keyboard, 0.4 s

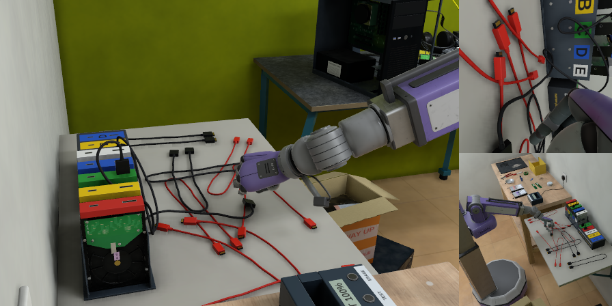R 54 551 973, -12 68 72, -98 4 -20, 7, tips 15 29 122, 15 66 123, 6 37 87, -8 32 78, -18 33 70. Base. Camera 604, 1 43 90, 100 -2 0

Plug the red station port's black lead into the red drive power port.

> a1 f6 q1
